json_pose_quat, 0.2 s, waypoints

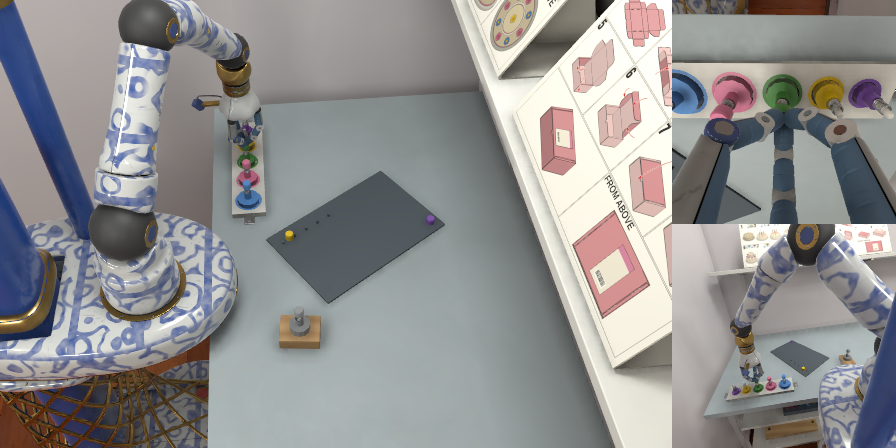R 253 431 86, 1 1 -100, 50 87 1, 0, tips 0 -8 146, 7 4 147, -6 3 145. Base. Camera 337 -819 1220, 7 65 -76, 99 -10 0
{"arm": {"position": [0.253, 0.431, 0.086], "rotation": [0.003, 0.258, 0.966, 0.005], "gripper": 0.000, "thumb": [0.000, -0.008, 0.146], "index": [0.007, 0.004, 0.147], "middle": [-0.006, 0.003, 0.145]}, "base": [0.000, 0.000, 0.000]}

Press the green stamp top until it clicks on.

{"arm": {"position": [0.253, 0.430, 0.085], "rotation": [0.002, 0.258, 0.966, 0.001], "thumb": [0.000, -0.002, 0.143], "index": [-0.002, -0.001, 0.142], "middle": [0.001, 0.000, 0.142]}}
